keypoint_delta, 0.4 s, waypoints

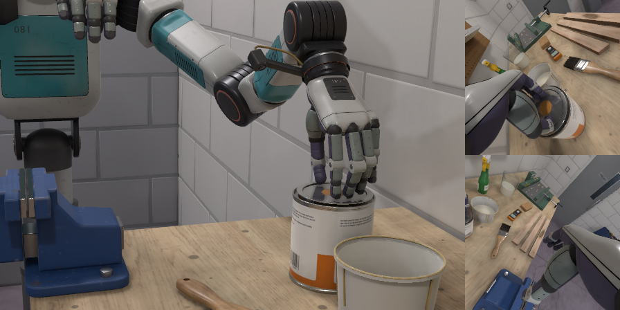R -161 54 827, 0 100 0, 30 0 -95, 93, tips 15 -10 122, 21 103 119, 4 105 123, -13 105 119, -28 101 98. L 132 245 843, 0 100 0, -30 0 96, 45, tips 14 -19 121, 21 -79 123, 4 -80 122, -12 -78 119, -28 -80 107. Camera 379, 1 24 97, 100 -2 0

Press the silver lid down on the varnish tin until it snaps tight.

R503502496499499501499499501 L501524497500499502497503512t501502501i501501499m500503501r500500500l500500500
